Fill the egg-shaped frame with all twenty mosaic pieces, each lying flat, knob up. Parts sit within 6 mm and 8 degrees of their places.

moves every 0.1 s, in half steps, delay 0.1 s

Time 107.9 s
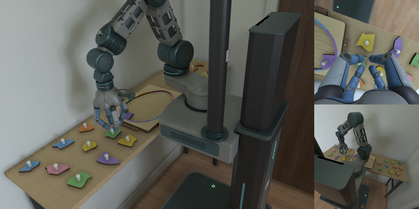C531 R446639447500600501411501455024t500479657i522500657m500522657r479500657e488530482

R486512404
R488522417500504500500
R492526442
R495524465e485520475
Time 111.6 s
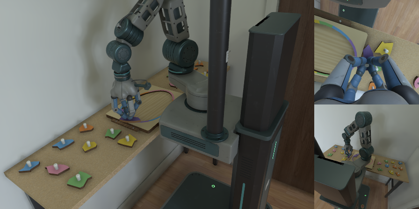C531 R463638473499600500411499454008t500487657i514500657m500514657r487500657e510525503

R524524562501498499500e526504514
R515530539e506508500
R509528517500500500500e494508494
R502522504
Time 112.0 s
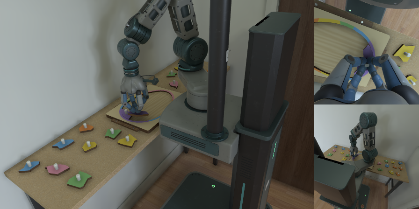C531 R468644485500600500412500453008t500487657i514500657m500514657r487500657e513526504

R499514499
R500508500
hold
hold
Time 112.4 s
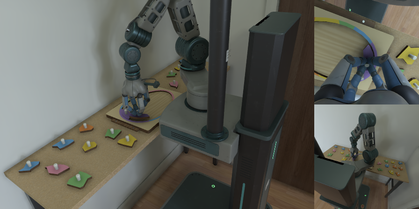C531 R467647485500600500412500453008t500487657i514500657m500514657r487500657e511527503

hold
R500506500
R500512500
R500514500
R499512499e497508494
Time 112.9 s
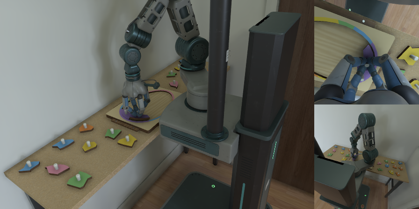C531 R467648485500600500412500453008t500487657i514500657m500514657r487500657e509527503

R499508499
R497504497500502500500
R491502495
R491502495500502500500t500506497i492500496m500491496r508500496
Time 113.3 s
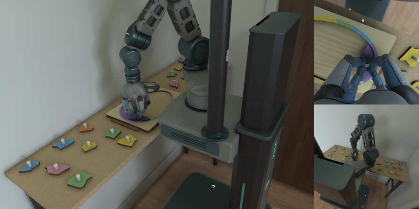C531 R467650485500600500411500454008t500487657i514500657m500514657r487500657e508529502

R497500497t500502499i497500499m500497499r503500499
Rt500499500i501500500m500501500r499500500
Rt500497500i503500500m500503500r497500500
Rt500495500i505500500m500505500r495500500
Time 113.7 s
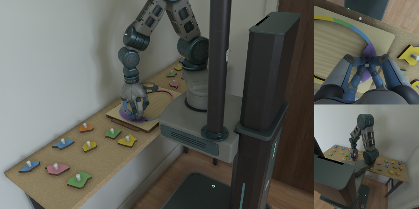C531 R466650484500600500411500455012t500485658i516500657m500516658r485500657e508529502

Rt500492500i507500500m500507500r493500500
Rt500494500i504500500m500504500
Rt500497500
hold
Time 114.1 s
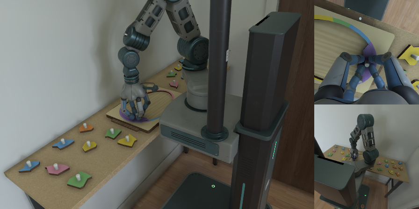C531 R466650484500600500411500454024t500478657i521500657m500521658r479500657e508529502

hold
R500482500
R499464499
R488456492
R476460485
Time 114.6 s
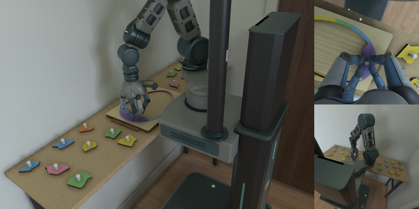C531 R466645484500600500411500455024t500478657i521500657m500521658r478500657e512527503

R454468470500498500500
R437476456500496500500
R418486444500496500500
R407496436500496500500
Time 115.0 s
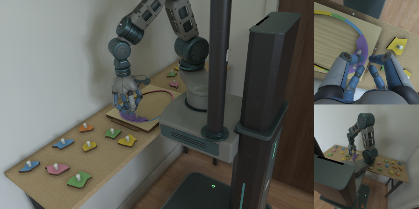C531 R455639477500600500412500453024t500478657i521500657m500521658r478500657e503529500

R404502433500496500500
R404502433
R402500434500496503500
R402500434500496503500
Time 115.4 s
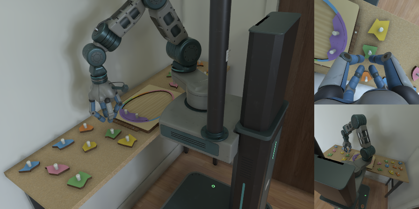C531 R434638462501600500413501451024t500478657i521500657m500521658r478500657e485535489

R405500434499496501500
R405500434499496501500e427544452
R404500433500496503500e427546447
R404500433501496501500e427550444
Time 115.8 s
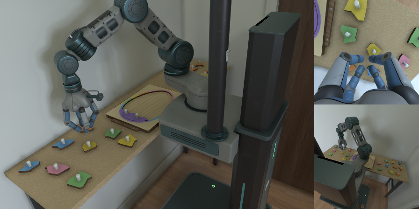C531 R414638448501600500414500448024t500478657i521500657m500521658r478500657e468544478

R404500433499496501500
R404502436499496501500
R402500434500496503500
R405502434500496503500
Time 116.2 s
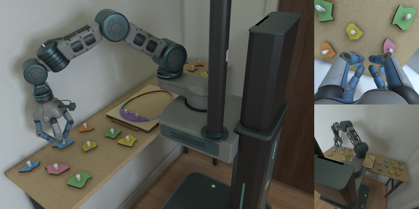C531 R393638434501600500416501446024t500478657i521500657m500521658r478500657e451555465

R414512440500496503500
R425522451500496503500
R447526463
R467524477
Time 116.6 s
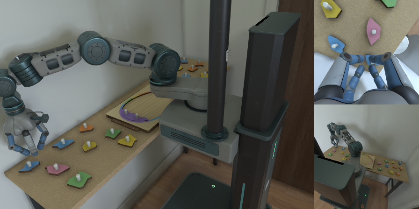C531 R376642422501600500418501443024t500478657i521500657m500521658r478500657e439568452

R484518490
R494512497
hold
hold
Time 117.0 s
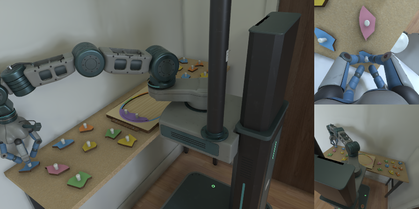C531 R373645420500600500418500443024t500478657i521500657m500521658r478500657e438571450

hold
R497514503
R494528503
R496530502
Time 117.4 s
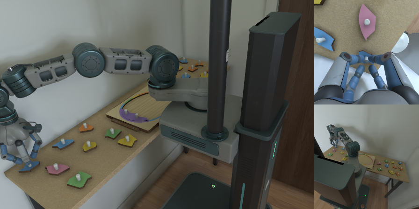C531 R372648421500600500418500443024t500478657i521500657m500521658r478500657e437573450

R500524500t500505500i495500500m500494500r505500500
R501516501
R500508500t500505500i495500500m500494500r505500500
R500502500t500505500i495500500m500494500r505500500
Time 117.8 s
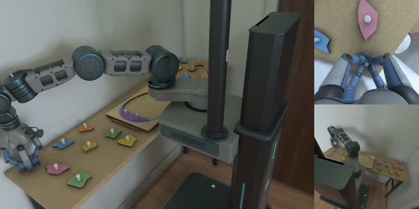C531 R372652421500600500418500443014t500483658i517500657m500516658r483500658e437574450

R500500500t500505500i495500500m500494500r505500500
Rt500501500i495500500m500499500r505500500
Rt500502499i498500499m500496498r502500499
Rt500505497i493500496m500491495r506500496
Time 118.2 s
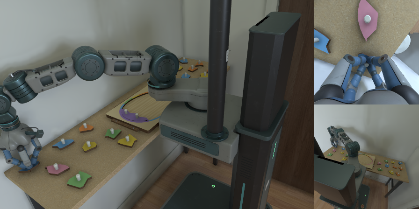C531 R372652421500600500418500443010t500485658i515500658m500514659r486500658e437574450

Rt500509496i489500494m500487493r511500494
R500498500t500509495i487500493m500486492r512500493
R500484500m500487493
R501468501500498500500t500508496r511500494
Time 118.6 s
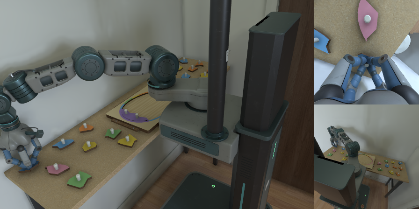C531 R372651421500600500418500443007t500487657i514500657m500513658r487500657e437574450

R510456510500496500500
R520454522500492500500e518466528
R536454543500484500500e532452550
R555462561499474499500
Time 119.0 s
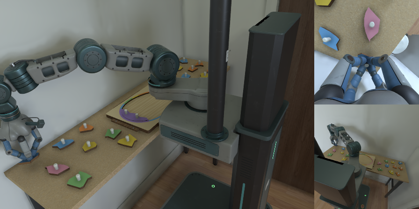C531 R375643424499600500421500439007t500487657i514500657m500513658r487500657e439569453

R573474578499468499500
R580486587500464497500
R584494591501464499500
R584498591500464500500
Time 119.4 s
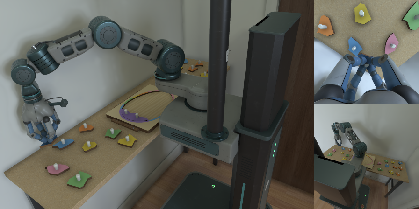C531 R392638443499600500440500420007t500486657i513500657m500513658r487500657e455552473

R584500591500462497500
R584500591500462497500
R583500590500464497500
R584498591501464499500e575470561
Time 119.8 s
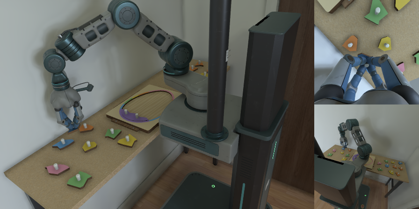C531 R410638462499600500464499407007t500486657i513500657m500513658r487500657e471542487

R584500591501462499500
R584500589501462499500
R583498590500464497500
R583498590500464497500
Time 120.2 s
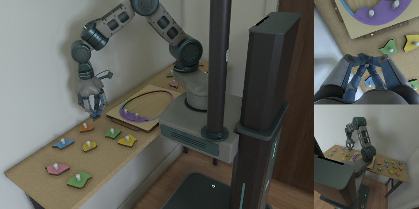C531 R428638481499600500491500400007t500486657i513500657m500513658r487500657e488536499

R584500591500464500500
R581502589500464500500
R574508582501466499500
R564516569501470499500
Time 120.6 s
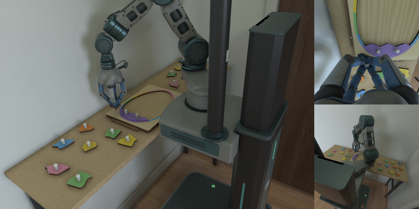C531 R444638498499600500514500401007t500486657i513500657m500513658r487500657e500531506

R545524548501480499500
R528530529501488499500
R512528514
R503522506
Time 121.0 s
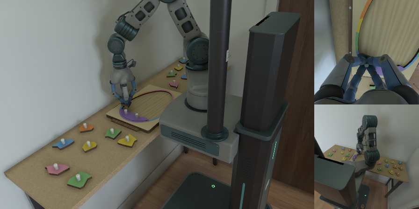C531 R452644508500600500528500404007t500486657i513500657m500513658r487500657e506531510

R501514501500500500500
R500508500
hold
hold
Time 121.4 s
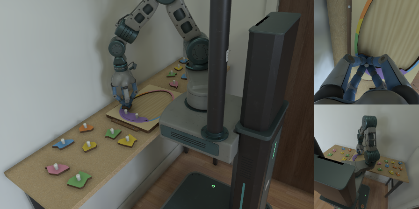C531 R453647508500600500528500404007t500486657i513500657m500513658r487500657e505531510

hold
R500502500500504500500
R500506500500506500500
R500508500
R500508500500502500500
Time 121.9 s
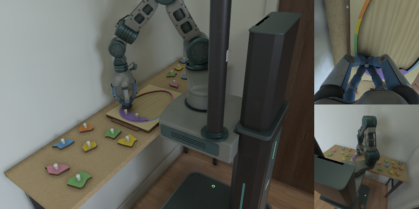C531 R453647508500600500525500403007t500486657i513500657m500513658r487500657e504532510

R501510499
R501510499
R499508499
R496504499
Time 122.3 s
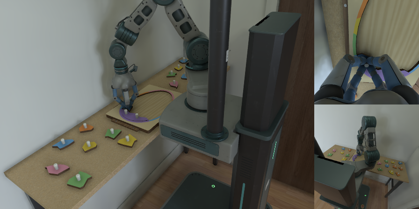C531 R453650508500600500525500403007t500486657i513500657m500513658r487500657e502532510

R493502499
R494502497t500505497i490500494m501490495r508500496
Rt500502499i497500498m500497498r503500498
Rt500499500i501500500m500501500r499500500
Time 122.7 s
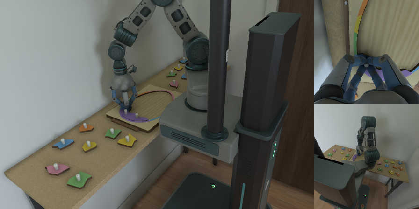C531 R452650507500600500525500403008t500486657i514500657m500513658r487500657e501533510

Rt500497500i503500500m500503500r497500500
Rt500495500i505500500m500505500r495500500
Rt500493500i507500500m500509500r493500500
Rt500495500i505500500m500506500r495500500
Rt500498500
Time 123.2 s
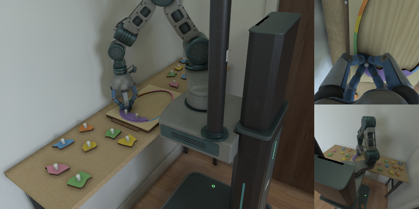C531 R452650507500600500525500403022t500479657i520500657m500520658r481500657e501533510

hold
hold
R500480500
R501462501
R510456510500506500500
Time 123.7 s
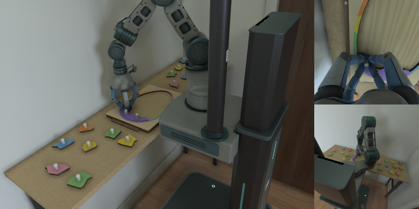C531 R452647507500600500525500403024t500479657i522500657m500522658r479500657e504531510

R520462522500514500500
R539468543500526500500
R558474561499540499500
R575486575499550499500
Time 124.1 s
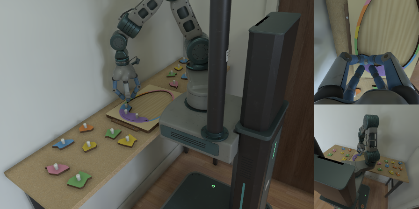C531 R458640514499600500511500401024t500479657i522500657m500522658r479500657e515528513

R584496586500556500500
R588500590501558499500
R588500590501560499500
R588500590500560500500e560502513
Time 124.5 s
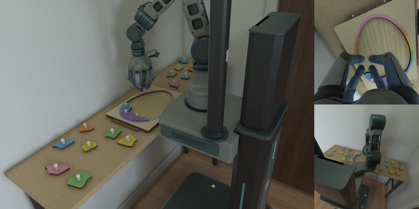C531 R476638532500600500469500405024t500479657i522500657m500522658r479500657e530526516

R587500591500558500500e554504513
R588500590500558500500e544504515
R586500590501558499500e539502515
R586500590501558499500e534504519
